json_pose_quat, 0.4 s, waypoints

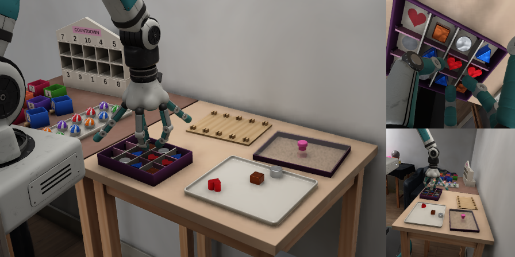R 468 -40 68, 0 0 -100, -64 -77 0, 36, tips 0 -26 147, 113 -37 129, 15 21 147, -15 21 147, -112 -36 130. Camera -480 -670 613, 80 43 -42, 46 -89 -4
{"arm": {"position": [0.468, -0.040, 0.068], "rotation": [0.001, 0.940, -0.342, -0.001], "gripper": 0.036, "thumb": [0.000, -0.026, 0.147], "index": [0.113, -0.037, 0.129], "middle": [0.015, 0.021, 0.147], "ring": [-0.015, 0.021, 0.147], "little": [-0.112, -0.036, 0.130]}}

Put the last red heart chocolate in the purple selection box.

{"arm": {"position": [0.435, -0.189, 0.069], "rotation": [0.001, 0.955, -0.298, 0.000], "gripper": 0.037, "middle": [0.016, 0.021, 0.147], "little": [-0.113, -0.037, 0.129]}}
